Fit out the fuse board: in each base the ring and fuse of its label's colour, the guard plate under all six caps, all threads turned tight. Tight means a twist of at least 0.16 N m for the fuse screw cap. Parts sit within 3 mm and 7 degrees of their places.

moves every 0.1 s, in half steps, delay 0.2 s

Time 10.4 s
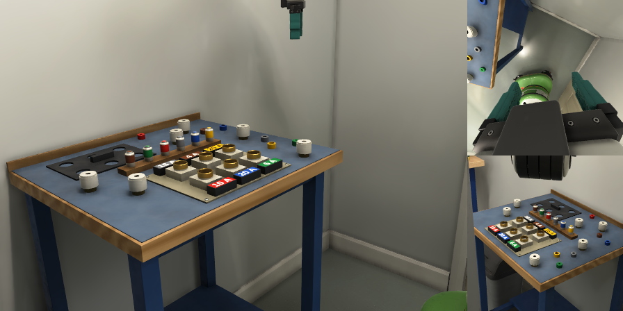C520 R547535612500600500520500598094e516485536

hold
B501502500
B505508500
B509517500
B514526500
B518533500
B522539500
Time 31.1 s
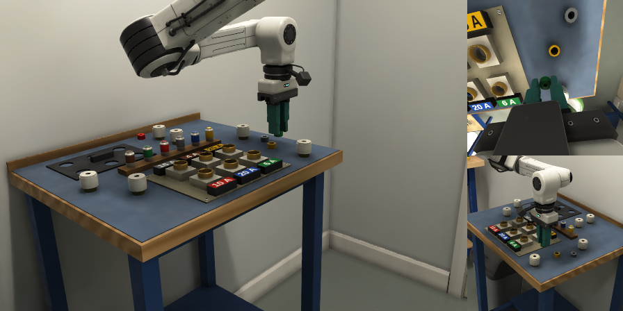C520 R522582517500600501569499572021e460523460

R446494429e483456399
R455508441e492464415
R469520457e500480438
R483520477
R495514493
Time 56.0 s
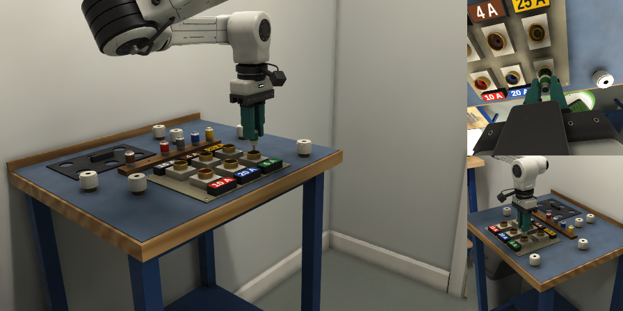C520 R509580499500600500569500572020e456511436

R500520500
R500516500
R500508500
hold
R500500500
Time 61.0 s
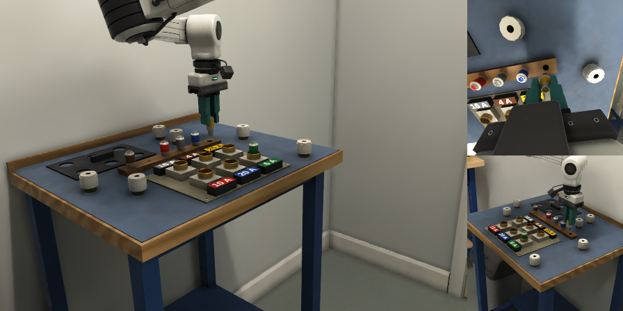C520 R482580539500600501569500573020e454508463

R538496416
R539504418
R532512433e504504452
R525516450e503502465
R513510473
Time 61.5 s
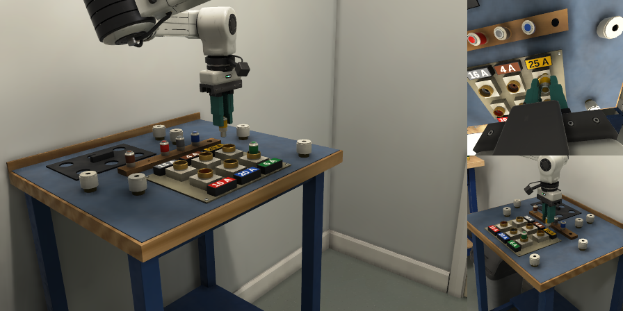C520 R492577518500600501569500573020e453508446

hold
hold
hold
hold
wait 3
R500514500
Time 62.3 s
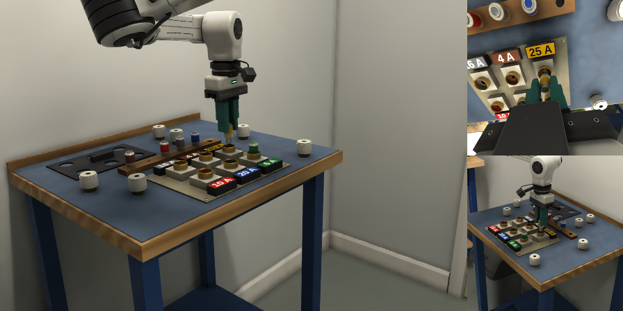C520 R494579513500600500569500572020e454508442

R500528500
R500532500
R500526500
R501522498
R500516500
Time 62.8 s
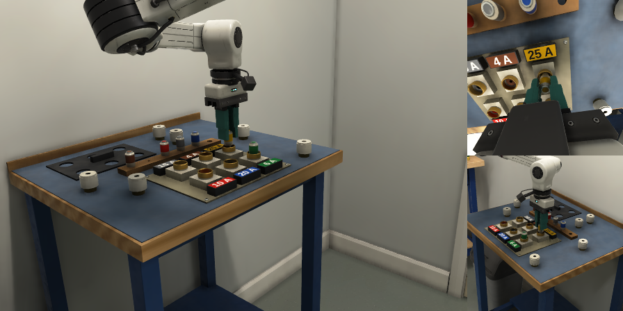C520 R494585513500600500569500572020e455511442

R500508500
hold
hold
R500500500500500500510
R500500500500500500509
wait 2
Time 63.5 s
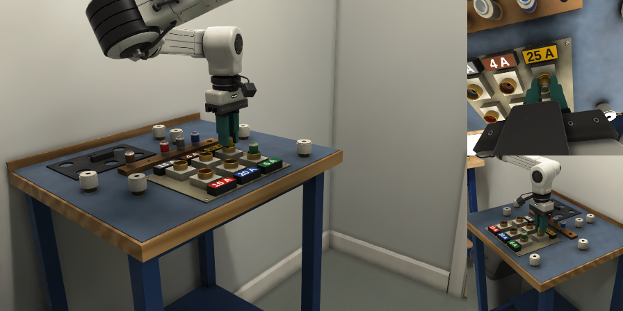C520 R494587513500600500569500573020e456513441

hold
R502500501
R498484503
R491456509
R472444526500500500504e486464517
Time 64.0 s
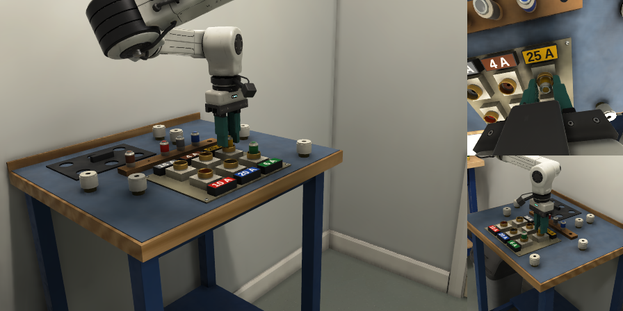C520 R494587513500600500569500573029e455512441

R448456549e485464531
R429480566
R423500572
R432516565
R447528550
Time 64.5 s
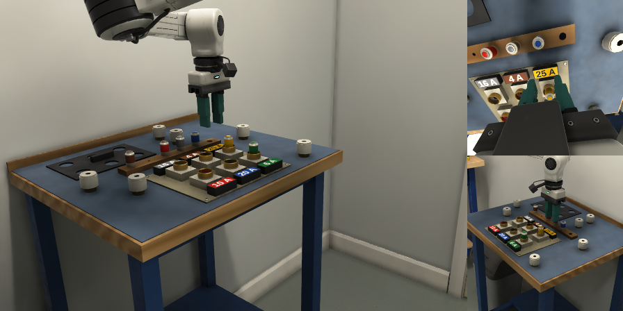C520 R480578526500600500569500573033e453506449

R466526532
R483514514
hold
R501500498
hold
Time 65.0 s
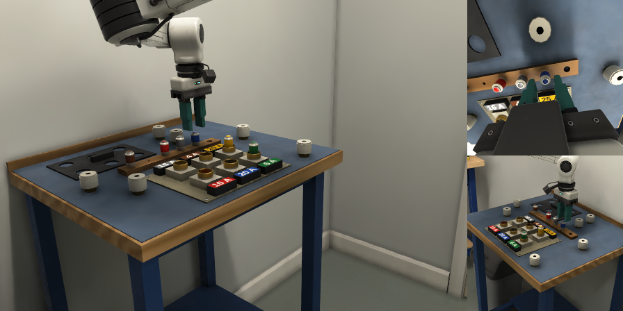C520 R472583534500600500569500573033e454508455

hold
R500516500e501502503
R502532501e504510505
R503534499
R501528498
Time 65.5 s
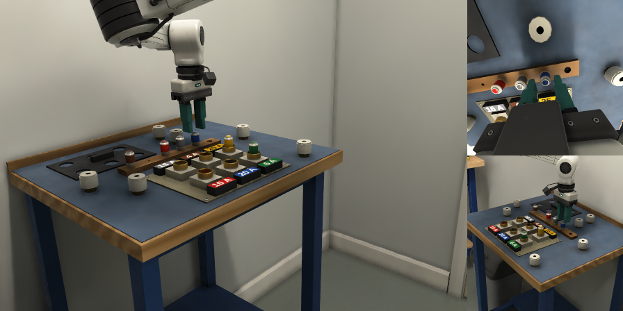C520 R472585534500600500569500573033e454508455

hold
R500504500
hold
R502500501500500500481
hold
hold
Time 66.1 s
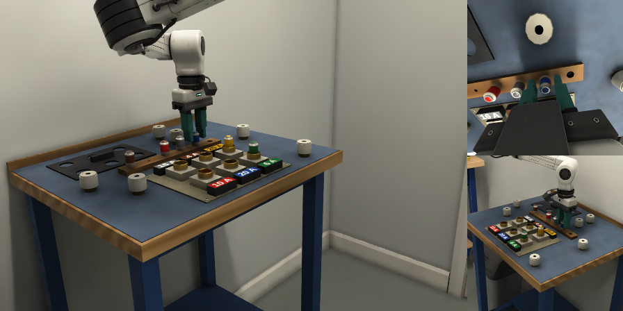C520 R472590534500600500569500573033e455511455

hold
hold
hold
R501482498500500500493
R502450497500500500504
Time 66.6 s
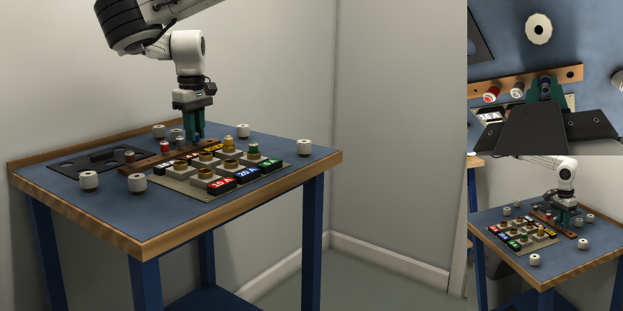C520 R472590534500600500569500573020e455511455

R511438476
R529452440e490470449
R541470413
R549480404
R550488402
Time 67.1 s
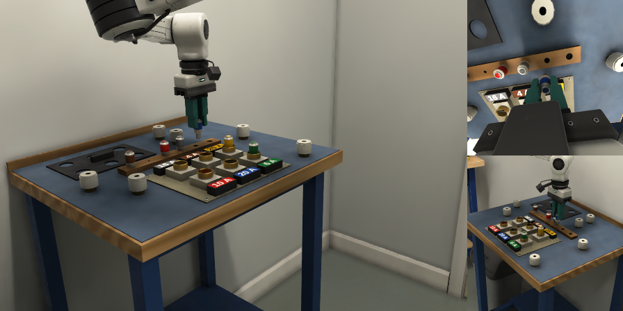C520 R476579525500600501569500573020e453506449

R549494399e514490416
R549496399e518488414
R550498402e522488416
R545506411
R536514426
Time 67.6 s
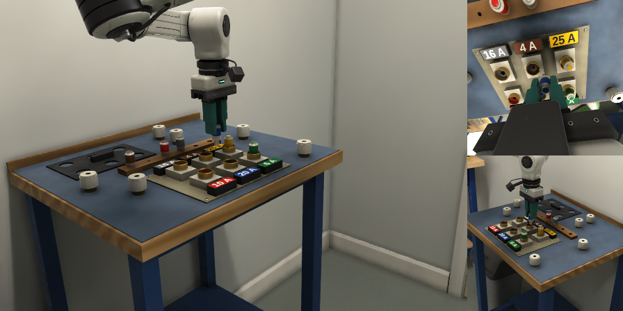C520 R489577499500600501569500573020e456504426

R525514452
R512506479
hold
hold
R500514500
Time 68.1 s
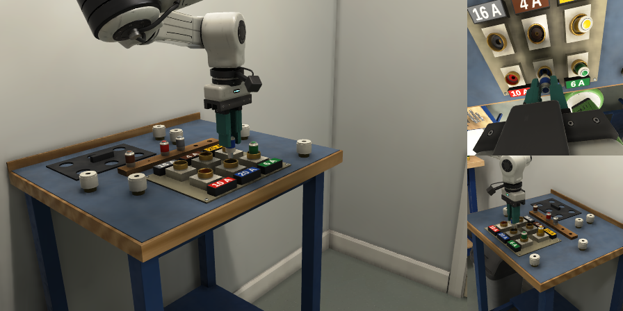C520 R495579485500600500569500573020e461503412

R499528502
R500532500
R500526500
R500522500
R500516500
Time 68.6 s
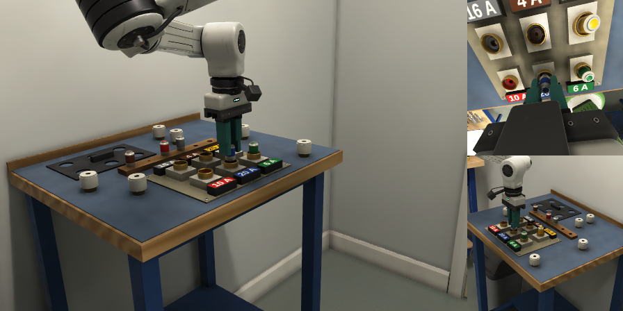C520 R495585485500600500569500573020e462506412

R500508500
R500502500
hold
hold
R500500500500500500510
R500500500500500500509
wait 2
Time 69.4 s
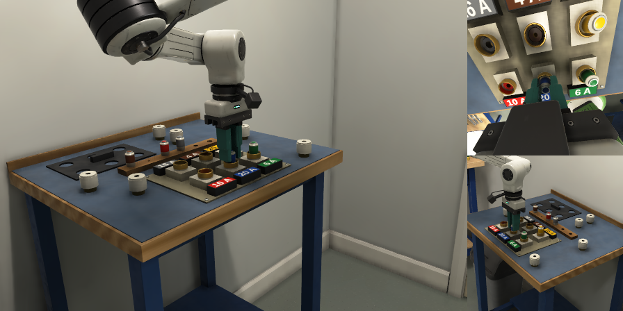C520 R495588485500600500569500573020e462508412

hold
hold
R499484502
R496458507
R480450523500500500504e480468519
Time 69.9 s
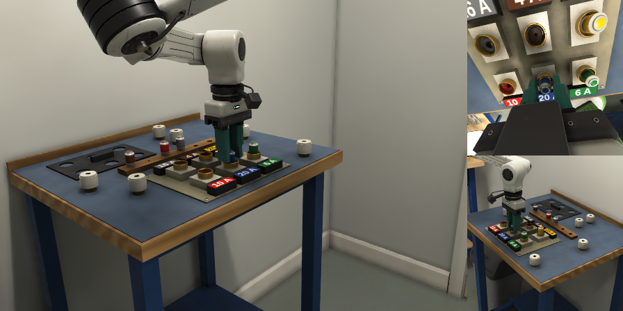C520 R495587486500600500569500573029e462508412

R458464550
R442484571
R437496577
R436504579
R436508579
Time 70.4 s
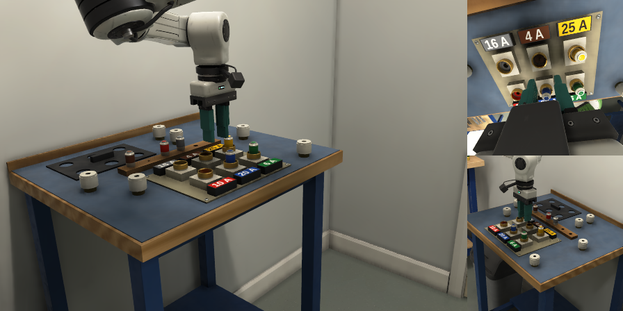C520 R486579497501600500569500573033e458503420

R436510579e484500566
R437512577
R441512570
R452512558
R467508539
